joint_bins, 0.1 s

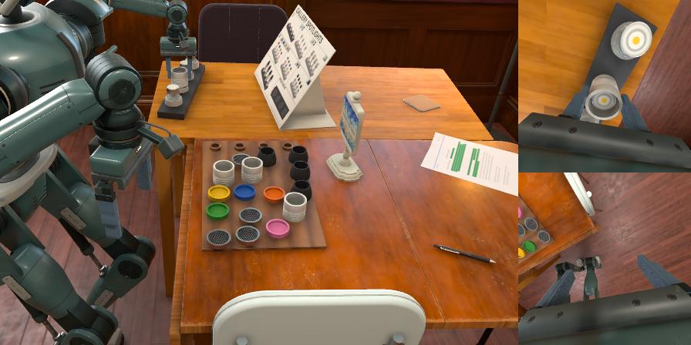R joints 110 67 -83 106 -75 111 -137, 399 -331 319, 1 0 -100, 0 -100 0, 110. L joints 90 125 -102 107 86 -78 -90, 157 603 89, -1 0 -100, -95 -30 0, 54. Torso joints 338. Base. Camera 693 -911 838, -13 80 -58, 98 20 5

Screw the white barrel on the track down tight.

128 128 128 128 128 128 128 255 126 128 129 129 128 130 85 120 128 128 128 128
